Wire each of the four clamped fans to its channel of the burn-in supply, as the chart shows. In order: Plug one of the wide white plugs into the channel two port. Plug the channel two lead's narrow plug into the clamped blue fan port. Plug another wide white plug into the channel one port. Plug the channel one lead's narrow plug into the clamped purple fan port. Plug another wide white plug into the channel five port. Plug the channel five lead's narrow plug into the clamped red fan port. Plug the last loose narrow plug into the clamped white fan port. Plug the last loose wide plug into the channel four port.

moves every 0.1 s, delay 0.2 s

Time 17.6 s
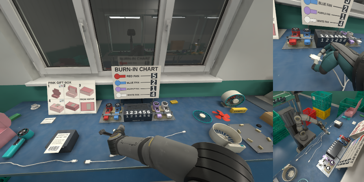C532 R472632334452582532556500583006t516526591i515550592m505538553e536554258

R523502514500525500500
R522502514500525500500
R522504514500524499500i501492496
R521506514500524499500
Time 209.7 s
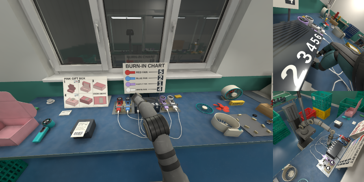C532 R533644398504596527600496498012t512522604i513557605m505536557e524582310

R501486496m500500502
R501475486m500500502
R502467477
R502469475m500500502
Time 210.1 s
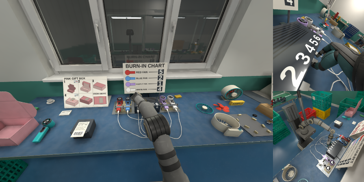C532 R533640397504596527600496498012t513522604i513557605m505536560e524580308

R502478480m500501501
R501489489
R501495495
hold
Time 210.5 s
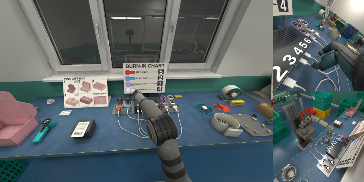C532 R533632390504596527600496498012t513522604i513557605m505536562e526572301

hold
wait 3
R500489500t500493500i500506500
R500477498t500488500i500512500
R501464489t500483500i500516500
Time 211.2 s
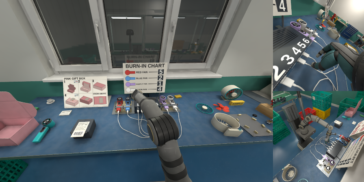C532 R533631389504596527600496498013t513522604i513557605m505537562e526572301

R502459477t500482500i500518500
R503459465t500482500i500518500
R503463457t500484499i500515498
R503471460
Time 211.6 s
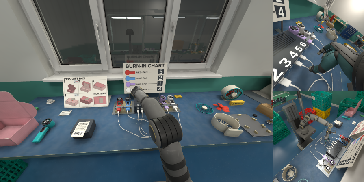C532 R534620385504596527600496498041t513503605i513577606m505537562e529567294

R502479467i500504499
R502486478
R502491486
R502495492
